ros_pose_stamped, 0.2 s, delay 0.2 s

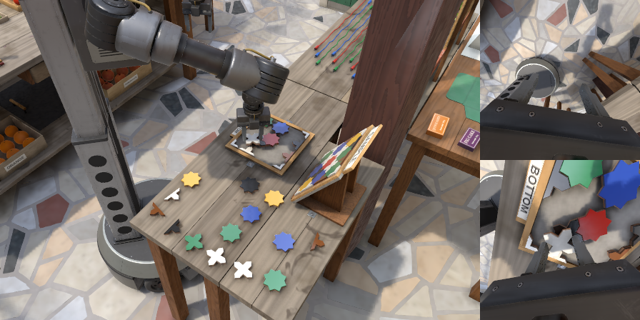R 432 -142 848, 0 0 -100, 99 -12 0, 46. L 319 379 983, 0 0 -100, 95 -30 0, 80. Base. Camera 192 -1136 1879, 13 65 -75, 98 -19 0
right_pose: {position: {x: 0.4316, y: -0.1422, z: 0.8480}, orientation: {x: -0.747, y: -0.665, z: 0.001, w: 0.000}}
right_gripper: {position: 0.0459}
left_pose: {position: {x: 0.3190, y: 0.3789, z: 0.9834}, orientation: {x: 0.807, y: 0.591, z: -0.003, w: 0.001}}
left_gripper: {position: 0.0797}
base: {forward: 0.0000, left: 0.0000, turn_left: 0.000}

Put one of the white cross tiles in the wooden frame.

right_pose: {position: {x: 0.4762, y: -0.1088, z: 0.8631}, orientation: {x: -0.731, y: -0.683, z: 0.004, w: -0.001}}
right_gripper: {position: 0.0356}
left_pose: {position: {x: 0.3189, y: 0.3790, z: 0.9834}, orientation: {x: 0.807, y: 0.591, z: -0.003, w: 0.001}}
base: {forward: -0.0001, left: 0.0000, turn_left: 0.001}
